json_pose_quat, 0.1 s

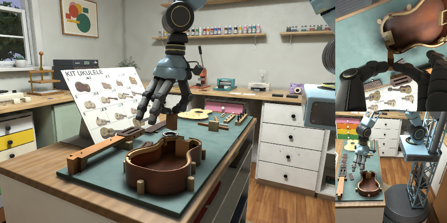R 519 278 142, 3 6 -100, 36 93 6, 8, tips 0 -18 158, 30 96 176, 0 13 160, -30 96 176. Base. Camera 197 908 307, 46 -86 -22, -88 -47 1
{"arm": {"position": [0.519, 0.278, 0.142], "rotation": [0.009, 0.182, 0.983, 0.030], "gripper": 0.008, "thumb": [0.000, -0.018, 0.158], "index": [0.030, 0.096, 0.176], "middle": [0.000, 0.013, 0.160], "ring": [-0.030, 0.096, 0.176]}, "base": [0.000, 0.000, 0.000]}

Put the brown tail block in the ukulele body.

{"arm": {"position": [0.504, 0.344, 0.141], "rotation": [0.005, 0.128, 0.991, 0.035], "gripper": 0.000, "thumb": [0.000, -0.014, 0.156], "index": [0.030, 0.096, 0.175], "middle": [0.000, 0.006, 0.156]}}
